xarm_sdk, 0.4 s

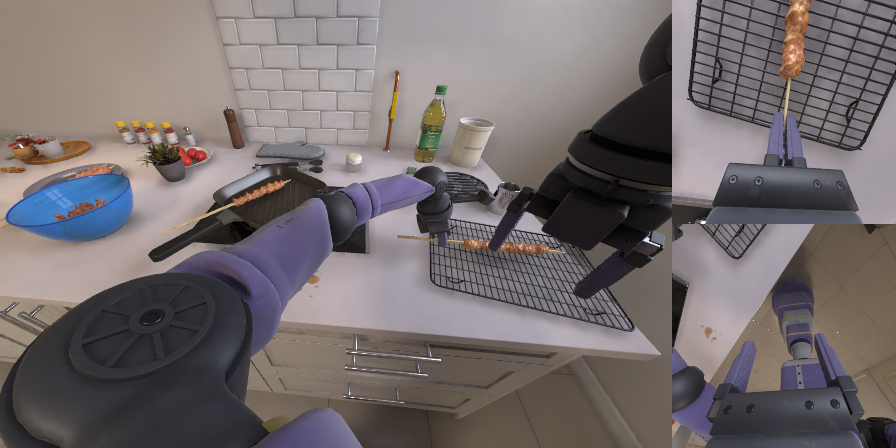R 352 49 241, 0 0 -100, 0 -100 0, 68. L 533 199 39, 36 -25 -90, -73 -67 -11, 2. Camera 94 67 422, 48 58 -65, 77 -64 0
right.set_servo_cartesian([352.3, 49.0, 240.7, 179.8, 0.1, 0.1])
right.set_gripper_position(850)
left.set_servo_cartesian([533.2, 199.2, 39.5, -173.3, -25.0, -50.2])
left.set_gripper_position(24)

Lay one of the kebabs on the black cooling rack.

right.set_servo_cartesian([352.3, 49.0, 240.7, 179.9, 0.1, 0.0])
left.set_servo_cartesian([537.5, 197.9, 32.5, -173.1, -25.2, -50.2])
left.set_gripper_position(36)
